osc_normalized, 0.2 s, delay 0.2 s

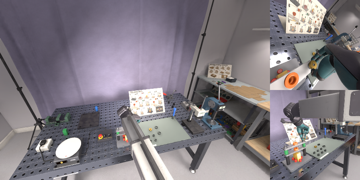R 729 83 1019, -6 -4 -100, 58 -82 0, 21, tips 7 27 121, 25 62 122, 7 63 123, -8 28 66, -17 31 57. Base. Camera 45 161 1720, 88 -11 -47, -12 -99 0

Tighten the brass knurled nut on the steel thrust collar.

[-0.001, 0.002, 0.003, 0.002, 0.006, 0.004, 0.88, 0.002, -0.013, 0.009, 0.001, 0.010, 0.001, 0.000, 0.010, 0.005, 0.000, 0.000, 0.000, 0.000, 0.000, 0.000, 0.000, 0.000, 0.000]
